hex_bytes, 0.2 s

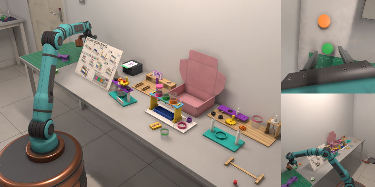R -411 983 2349, 24 97 -11, -40 0 -92, 66. Base. Camera 1838, 0 51 86, 100 0 0

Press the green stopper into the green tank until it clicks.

7D47E88F6800800800667800800800
